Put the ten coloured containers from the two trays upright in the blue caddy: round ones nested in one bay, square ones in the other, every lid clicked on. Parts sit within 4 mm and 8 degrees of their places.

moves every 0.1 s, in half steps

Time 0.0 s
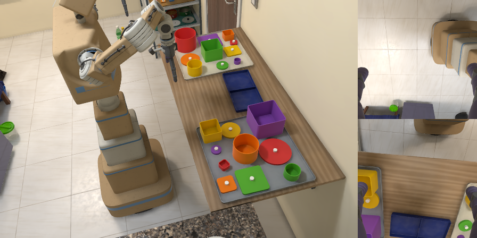C548 R473723531500600500473500596126t500426646i500574647e455643480 L402718676500600500527500404126t500575646i500426647e347637677

R498498498 L498496498t500499500i500501500
Lt500488500i500512500
L497494497t500488500i500512500
Lt500490500i500511500
Lt500493500i500511500
Lt500494500i500511500
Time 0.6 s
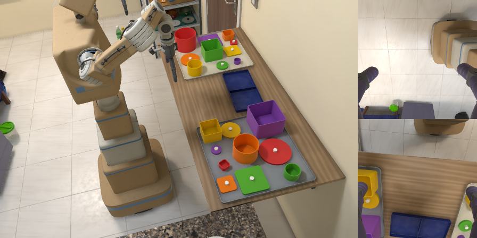C548 R473723531500600500473500596126t500426646i500574647e455643480 L402717676500600500527500404102t500560647i500441647e347637677

Lt500495500i500511500
Lt500494500i500511500
Lt500493500i500511500
L499496496t500492500i500511500
L497494495t500492500i500512500
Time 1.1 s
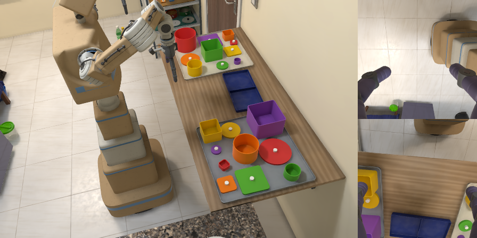C548 R473723531500600500473500596126t500426646i500574647e455643480 L402717676500600500527500404075t500550647i500458647e347636677

L495494495t500492500i500512500
Lt500492500i500512500
Lt500493500i500513500
Lt500489500i500506500
Lt500488500i500505500
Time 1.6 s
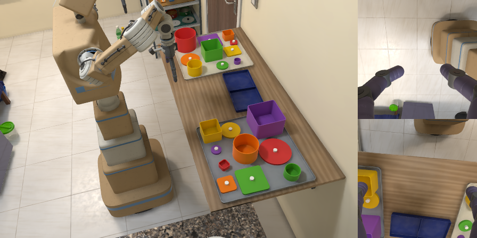C548 R473723531500600500473500596126t500426646i500574647e455643480 L402717676500600500527500404047t500539647i500475647e346636677

Lt500487500
R497492497e511508498 L498492498t500497499i500507498
R497478497e525514497 L498478498t500489496i500519493e505476497
R499462496e523498499 L499462496t500494498i500506498e504458493
R499456496e510474502 L499452496t500489498i500509497e504452493
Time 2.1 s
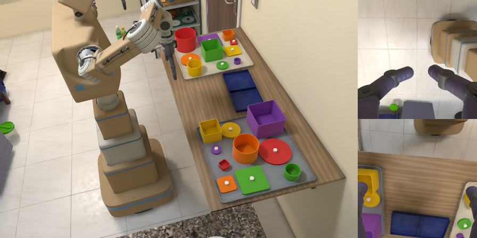C548 R473718531500600500473500596126t500426646i500574647e458643479 L402713676500600500527500404015t500521644i500489643e346632676

R498454498e503462503 L497452497t500502502i500489504e503452495
R497464497e503462503 L497462497e504458499
R496480499e502478502 L497478497i500490503e506474499
hold
hold
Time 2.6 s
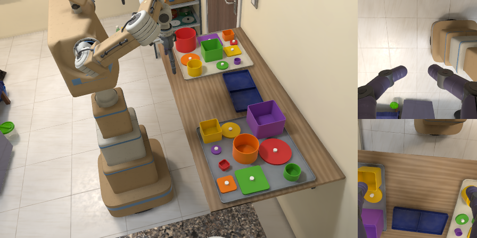C548 R473711531500600500473500596126t500426646i500574647e458636480 L402705676500600500527500404027t500522646i500479647e346623675

hold
L498496498
hold
B501501497
B503504489
B505507478
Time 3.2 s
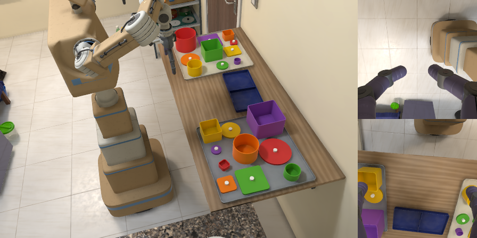C548 R473711530500600500475500597126t500426646i500574647e458636479 L404705676500600500526500403028t500522646i500478647e348623676

B507510467
B510513458
B512516449
B514518442
B516520435
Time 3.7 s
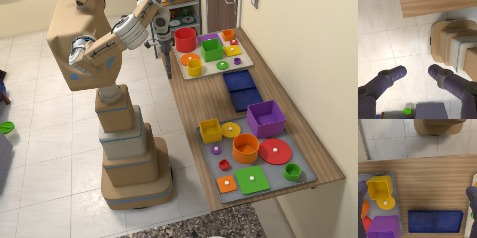C548 R471711523500600500491500600126t500426646i500574647e447636475 L427705678500600500509500400028t500522646i500478647e373623687

B517522429
B518523425
B519524421
B520524421
B519523422
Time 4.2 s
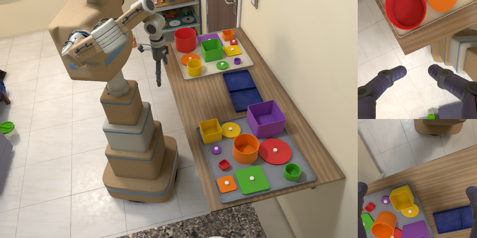C548 R464711511500600500520500598126t500426646i500574647e428636472 L467705673500600500480500402028t500522646i500478647e418623697

B519523424
B518523426
B517521431
B515519437
B513517444
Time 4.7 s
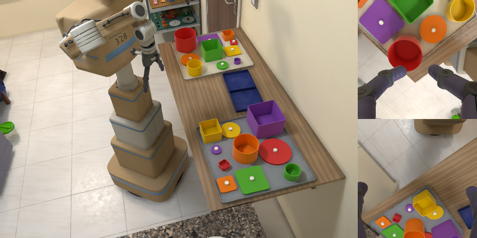C548 R455711502500600500546500589126t500426646i500574647e410636474 L502705657500600500454500411028t500522646i500478647e460623693

B511515452
B510512461
B507509470
B504506481
B502503491
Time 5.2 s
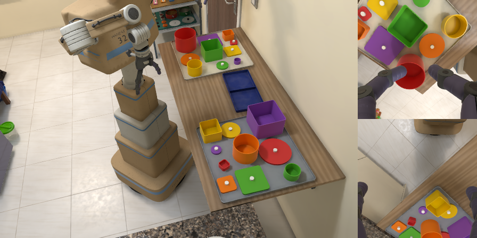C548 R450711498500600500557500582126t500426646i500574647e401636477 L517705645500600500443500418028t500522646i500478647e481623688

hold
hold
hold
hold
hold
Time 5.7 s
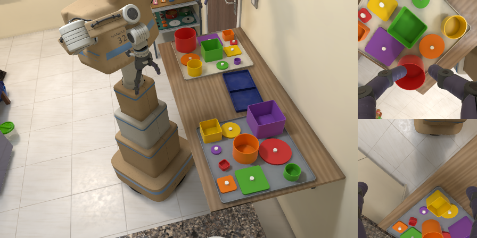C548 R450711498500600500558500582126t500426646i500574647e401636477 L517705645500600500442500418028t500522646i500478647e482623687

L498498500
L505500497497494495500
L517504496494486490500
L528508492490478488500
L541510489487468485500
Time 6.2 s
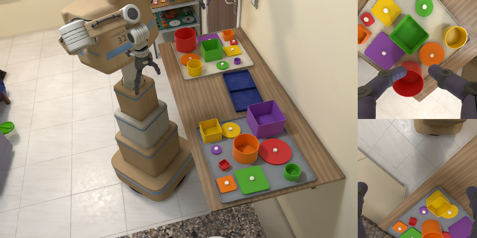C548 R450711498500600500558500582126t500426646i500574647e401636477 L522707644505600496450499413028t500522646i500478647e483626689

L554514488482460480500
L565516484477450476500
L572514481470442477500
L581512479463434475500
L585510478457428474500
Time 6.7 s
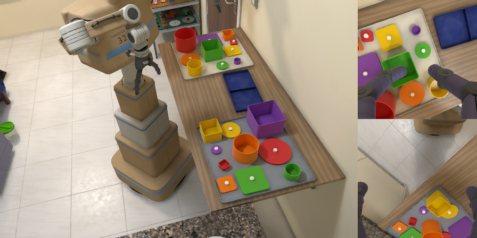C548 R450711498500600500558500582126t500426646i500574647e401636477 L541711639530594481495482402028t500522646i500478647e488636696

L593508480446418476500e531576527
L592504484437412478500e531584525
L589502487431410478500e531586517
L588500493422406481500e530590511
L582500502414402483500
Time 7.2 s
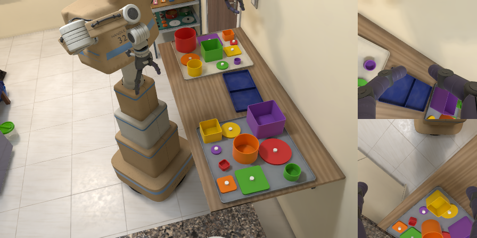C548 R450711498500600500558500582126t500426646i500574647e401636477 L568713635567569472554430454028t500522646i500478647e496658702

L570502509409404484500
L558506515403406482500
L546506516393406482500
L534496512377406481500
L526482512353404477500e508632465
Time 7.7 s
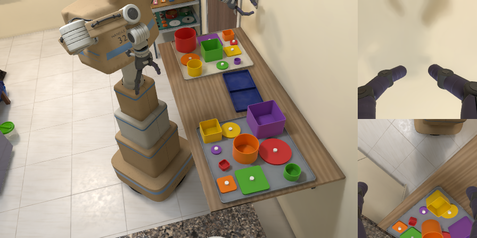C548 R450711498500600500558500582126t500426646i500574647e401636477 L585713638592539493532439573028t500522646i500478647e502684699

L518478537335398475500e489636465
L502494580329390478500e472624469
L484516615335388479500e463600471
L474532627341386479500e468578470
L470542614349388479500
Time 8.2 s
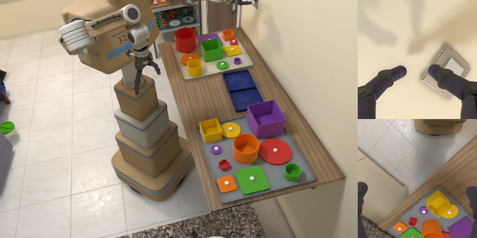C548 R450711498500600500558500582126t500426646i500574647e401636477 L585716662585542534447571546028t500522646i500478647e494718689

L467554591357390478500
L465566566365392480500
L462574543378400485500
L459576519395412493500
L460572503410422498500
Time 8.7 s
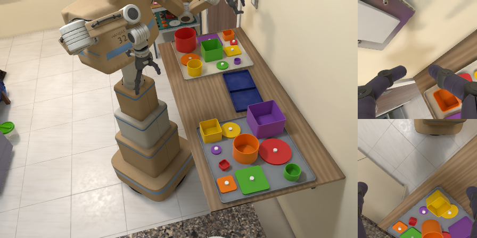C548 R450711498500600500558500582126t500426646i500574647e401636477 L575737677557576530481548414028t500522646i500478647e490733673

L465562492428434502500
L471548485444448504500
L477536485458460503500
L484520490475476503500
L491508496
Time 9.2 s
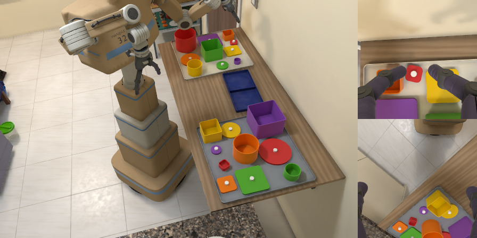C548 R450711498500600500558500582126t500426646i500574647e401636477 L568750674546588511522501403028t500522646i500478647e488737664

L496498499498498502500
hold
hold
L496496499
hold
L496498499500502500500
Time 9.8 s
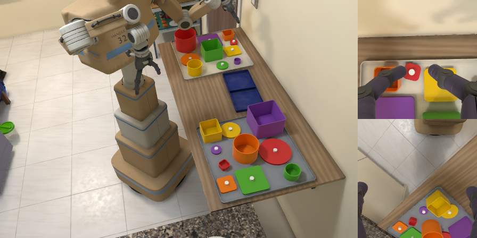C548 R450711498500600500558500582126t500426646i500574647e401636477 L568750674545588511523500403028t500522646i500478647e488737664

L496508501500510502500
L497518503499518504500
L497524505501528506500
L494530507500532510500
L494532507501534515500
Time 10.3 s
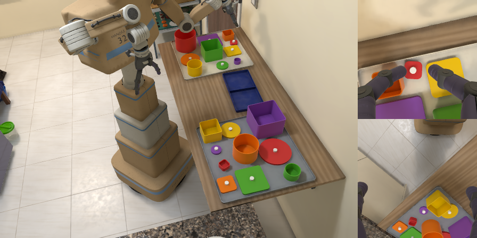C548 R450711498500600500558500582126t500426646i500574647e401636477 L568756675542591502504500400028t500522646i500478647e489738657

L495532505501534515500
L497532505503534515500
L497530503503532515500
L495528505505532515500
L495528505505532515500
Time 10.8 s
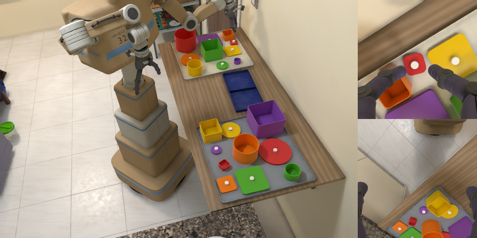C548 R450711498500600500558500582126t500426646i500574647e401636477 L567767676525597492469500405028t500522646i500478647e495735655

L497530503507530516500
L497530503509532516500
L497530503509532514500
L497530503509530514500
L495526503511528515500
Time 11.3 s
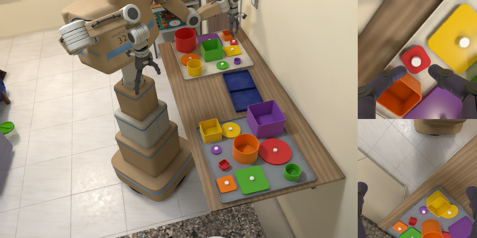C548 R450711498500600500558500582126t500426646i500574647e401636477 L567777677507600495443500418028t500522646i500478647e499731658

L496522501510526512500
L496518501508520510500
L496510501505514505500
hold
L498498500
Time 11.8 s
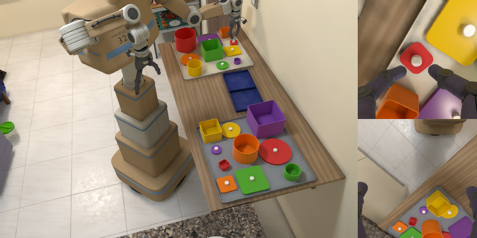C548 R450711498500600500558500582126t500426646i500574647e401636477 L566781678501600500432500427028t500522646i500478647e501729659

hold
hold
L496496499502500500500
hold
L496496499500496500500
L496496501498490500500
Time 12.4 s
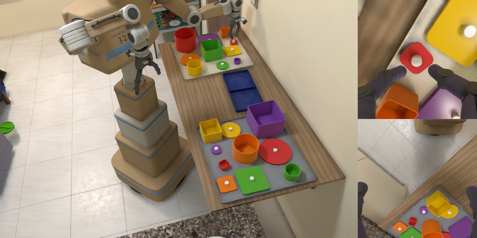C548 R450711498500600500558500582126t500426646i500574647e401636477 L566781678500600500434500425028t500522646i500478647e501729659

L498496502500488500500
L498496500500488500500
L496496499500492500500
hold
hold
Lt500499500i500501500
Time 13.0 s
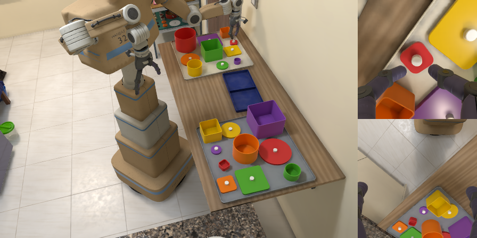C548 R450711498500600500558500582126t500426646i500574647e401636477 L566781678500600500439500421028t500522646i500478647e501729659

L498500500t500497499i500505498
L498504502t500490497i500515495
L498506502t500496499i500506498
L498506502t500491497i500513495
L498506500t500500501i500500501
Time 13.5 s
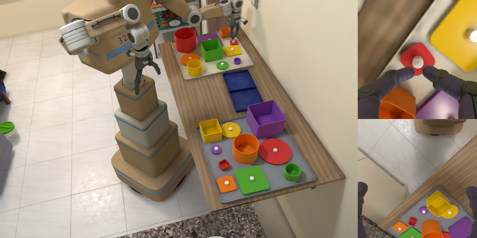C548 R450711498500600500558500582126t500426646i500574647e401636477 L567783678500600500439500421009t500515644i500489643e501729659

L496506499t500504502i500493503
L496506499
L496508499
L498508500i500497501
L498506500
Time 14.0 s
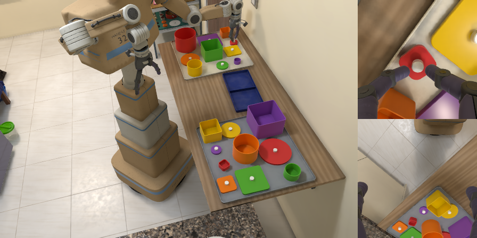C548 R450711498500600500558500582126t500426646i500574647e401636477 L567786678500600500439500421020t500518646i500482646e501729659

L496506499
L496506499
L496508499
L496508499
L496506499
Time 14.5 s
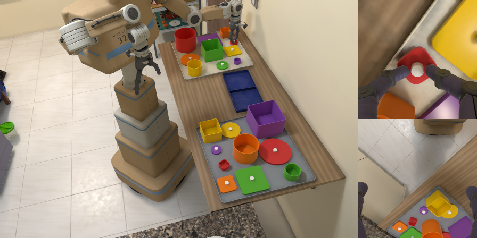C548 R450711498500600500558500582126t500426646i500574647e401636477 L566789678500600500439500421020t500519646i500482646e501729659

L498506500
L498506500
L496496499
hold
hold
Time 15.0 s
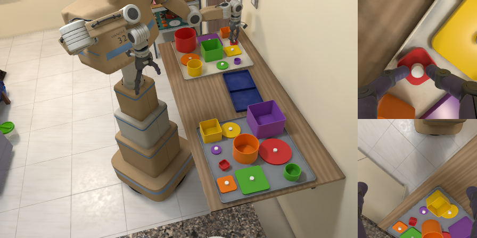C548 R450711498500600500558500582126t500426646i500574647e401636477 L567789678500600500439500421020t500519646i500482646e501729659

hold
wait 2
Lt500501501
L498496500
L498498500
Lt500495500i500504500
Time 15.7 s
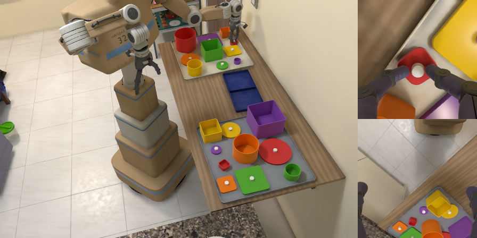C548 R450711498500600500558500582126t500426646i500574647e401636477 L567789678500600500439500421021t500519646i500482646e501729659

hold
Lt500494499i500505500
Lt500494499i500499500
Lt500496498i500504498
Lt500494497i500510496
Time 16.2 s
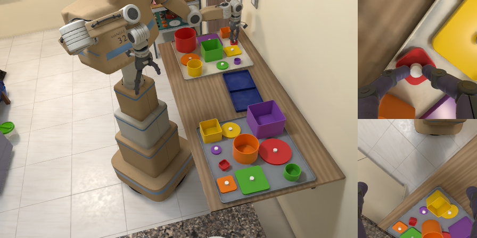C548 R450711498500600500558500582126t500426646i500574647e401636477 L567789678500600500439500421014t500514646i500483646e501729659

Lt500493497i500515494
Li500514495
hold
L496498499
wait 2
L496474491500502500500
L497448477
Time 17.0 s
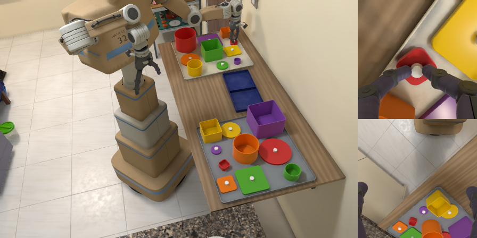C548 R450711498500600500558500582126t500426646i500574647e401636477 L567789678500600500439500421013t500514646i500485646e501729659

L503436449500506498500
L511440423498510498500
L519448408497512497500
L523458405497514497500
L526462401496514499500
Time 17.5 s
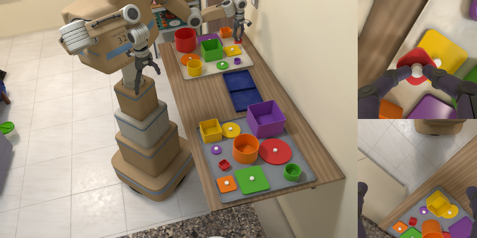C548 R450711498500600500558500582126t500426646i500574647e401636477 L571774657502600499432501427013t500515646i500485646e503728651

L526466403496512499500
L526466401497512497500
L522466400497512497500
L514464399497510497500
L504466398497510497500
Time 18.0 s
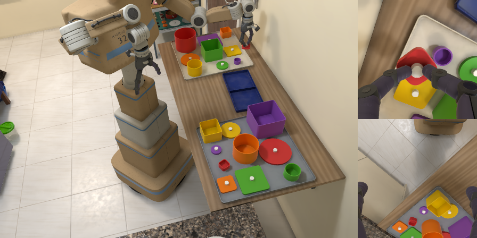C548 R450711498500600500558500582126t500426646i500574647e401636477 L578765630503600497424500435013t500515646i500485646e510721639

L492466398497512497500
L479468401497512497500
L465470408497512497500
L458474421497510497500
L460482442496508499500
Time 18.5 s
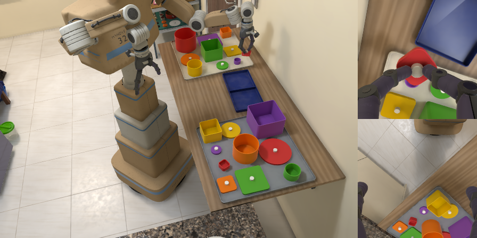C548 R450711498500600500558500582126t500426646i500574647e401636477 L573758604505600494417501444013t500515646i500485646e508720627

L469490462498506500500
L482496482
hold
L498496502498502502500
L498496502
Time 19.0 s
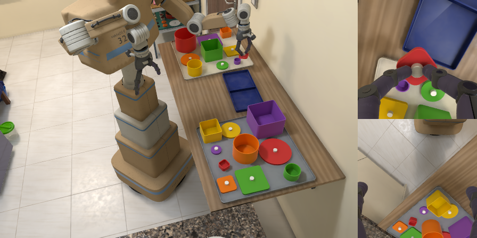C548 R450711498500600500558500582126t500426646i500574647e401636477 L569757599505600493416500446013t500515646i500485646e506722625

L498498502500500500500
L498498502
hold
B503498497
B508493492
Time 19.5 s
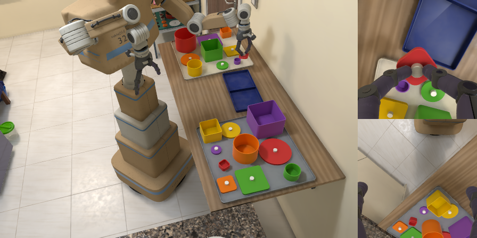C548 R449711498500600500558500581126t500426646i500574647e400636477 L569757598505600492415500447013t500515646i500485646e506722624

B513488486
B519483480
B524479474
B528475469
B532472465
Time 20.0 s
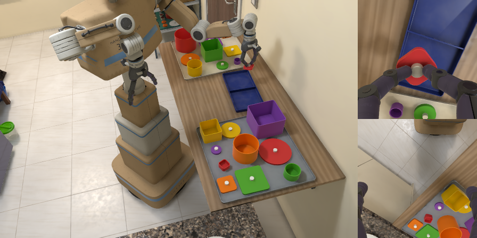C548 R445711480500600500565500576126t500426646i500574647e394636463 L572757570504600492411500454013t500515646i500485646e511721601

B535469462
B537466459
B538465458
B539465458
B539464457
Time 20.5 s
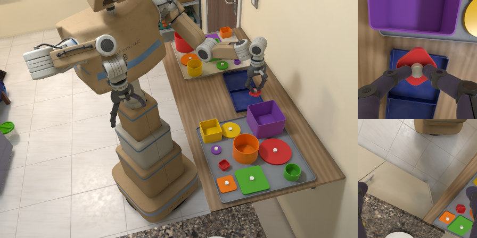C548 R432711449500600500576500566126t500426646i500574647e379636440 L572757518503600492405500468013t500515646i500485646e517721559

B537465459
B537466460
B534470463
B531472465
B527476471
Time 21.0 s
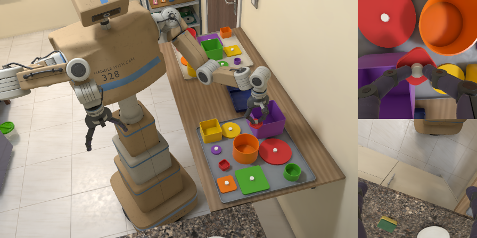C548 R415711421500600500584500554126t500426646i500574647e362636420 L564757469502600492402500482013t500515646i500485646e515722518

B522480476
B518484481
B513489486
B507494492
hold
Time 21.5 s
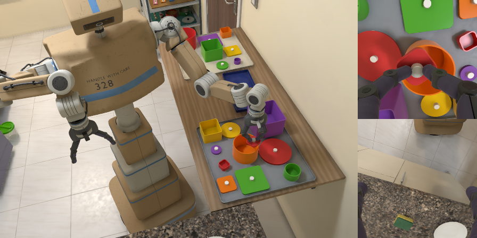C548 R406711409500600500588500548126t500426646i500574647e353636413 L558757448501600492401500489013t500515646i500485646e513722500

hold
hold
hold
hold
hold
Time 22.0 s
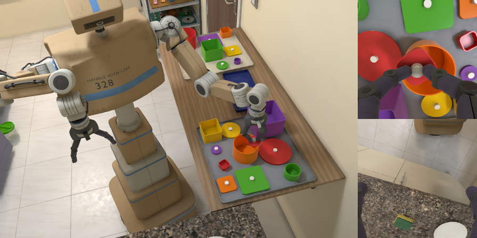C548 R407711410500600500588500548126t500426646i500574647e354636413 L558757448501600491401500489013t500515646i500485646e513721500

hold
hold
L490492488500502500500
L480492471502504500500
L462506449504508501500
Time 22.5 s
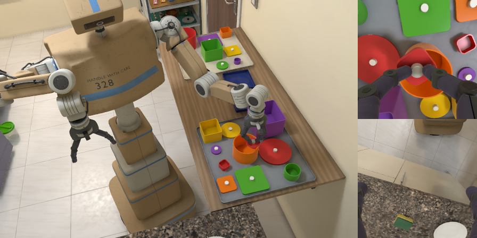C548 R407711410500600500588500548126t500426646i500574647e354636413 L556756445501600492401500490013t500515646i500485646e512720497

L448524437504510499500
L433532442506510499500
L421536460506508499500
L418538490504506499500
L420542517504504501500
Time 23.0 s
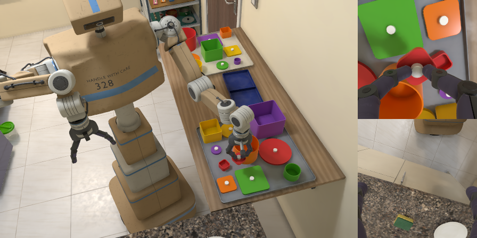C548 R407711410500600500588500548126t500426646i500574647e354636413 L538766433501600498400501498013t500515646i500485646e504721492

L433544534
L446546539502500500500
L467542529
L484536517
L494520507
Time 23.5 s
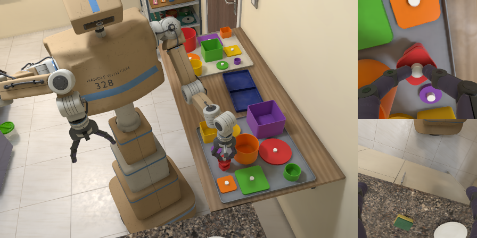C548 R407711410500600500588500548126t500426646i500574647e354636413 L526778440501600499400501499013t500515646i500485646e496732500

L499504504
hold
L499496504
L499498504
L501504506491502502500
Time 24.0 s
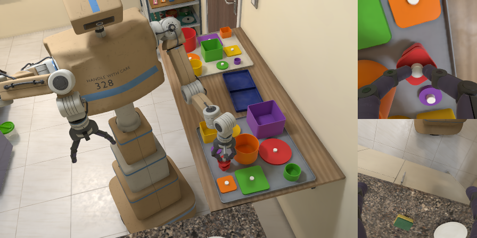C548 R407711410500600500588500548126t500426646i500574647e354636413 L526779440500600499400500499013t500515646i500485646e496732500

L502510511483504504500
L502514511481502504500
L503514507485500501500
L500508502492500500500
L497502497500500500500
